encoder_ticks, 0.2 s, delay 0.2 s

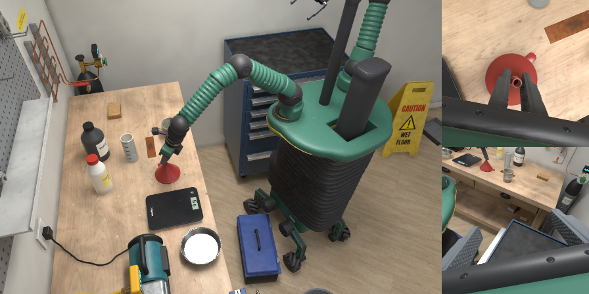R joints 65 26 56 84 39 95 53, 452 -151 423, -2 88 -47, 90 22 37, 110. L joints 78 45 -17 81 40 48 104, 147 773 97, 29 23 -93, 61 -79 0, 17. Torso joints 668. Base. Camera -807 1045 1211, 59 -34 -73, -50 -87 0
2790,2340,2686,3003,2494,3127,2648,110,2936,2558,1856,2970,2503,2595,3227,17,668,0,0,2048

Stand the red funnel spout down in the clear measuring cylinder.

2790,2339,2685,3004,2494,3127,2648,69,2944,2485,1861,3007,2504,2641,3203,11,668,0,0,2048
